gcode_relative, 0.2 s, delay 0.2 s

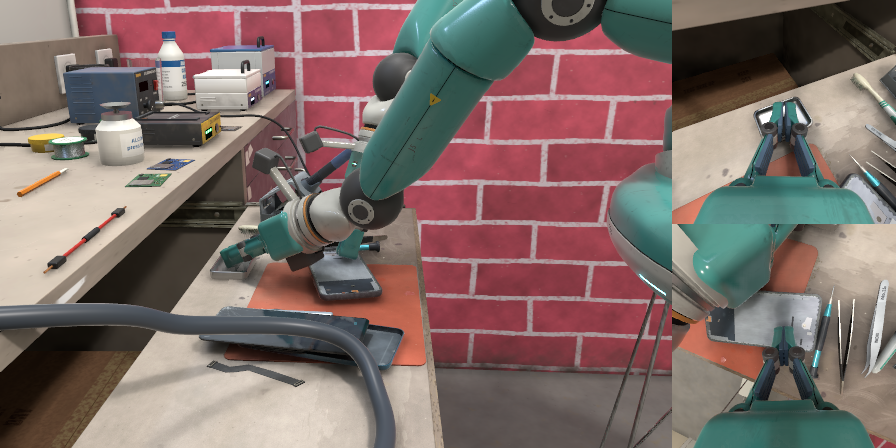R 581 -13 27, 28 28 -92, 36 -92 -17, 0. L 732 11 23, 80 -38 -47, -43 -90 0, 2. Camera 527 762 330, 9 -94 -33, -100 -9 -1

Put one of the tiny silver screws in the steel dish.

T1 G91 G1 X0.0 Y0.0 Z0.0 A0.0 B0.0 C0.0 S0.5
T2 G91 G1 X0.0 Y0.0 Z0.0 A0.0 B0.0 C0.0 S16.7
